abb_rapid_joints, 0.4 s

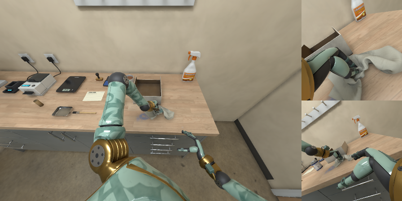R joints 81 26 51 100 -88 29 64, 347 83 80, -36 90 -26, 93 37 0, 81, tips 13 -10 103, 18 87 105, 3 89 105. L joints 122 46 1 108 5 32 -9, 428 329 13, 21 -23 -95, -77 -64 -1, 0, tips 12 -25 104, 16 -34 102, 5 -38 53. Torso joints 774. Camera 110 56 602, 44 48 -76, 73 -68 0
T_ROB_R: MoveAbsJ [81.1,25.6,51.3,100.1,-88.0,29.1,64.0], vmax, fine, tool0;
T_ROB_R: g_MoveTo 80.6;
T_ROB_R: Set_thumb [13.1,-10.1,103.3];
T_ROB_R: Set_index [18.2,87.3,104.9];
T_ROB_R: Set_middle [3.1,88.9,105.4];
T_ROB_L: MoveAbsJ [122.4,46.4,0.5,108.0,5.0,31.7,-8.7], vmax, fine, tool0;
T_ROB_L: g_MoveTo 0.0;
T_ROB_L: Set_thumb [11.9,-24.8,103.9];
T_ROB_L: Set_index [15.7,-33.6,102.0];
T_ROB_L: Set_middle [5.3,-38.2,52.6];
Set_torso [774.2];

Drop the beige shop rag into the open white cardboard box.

T_ROB_R: MoveAbsJ [81.3,25.9,51.1,100.2,-88.5,29.2,64.6], vmax, fine, tool0;
T_ROB_R: Set_thumb [13.0,-10.3,103.9];
T_ROB_R: Set_index [18.2,89.2,104.9];
T_ROB_R: Set_middle [3.1,89.1,105.4];
T_ROB_L: MoveAbsJ [123.7,47.6,-0.4,119.8,3.8,43.0,-8.7], vmax, fine, tool0;
T_ROB_L: Set_thumb [17.8,-62.2,83.2];
T_ROB_L: Set_index [22.7,-4.2,75.9];
T_ROB_L: Set_middle [5.3,-38.2,52.7];
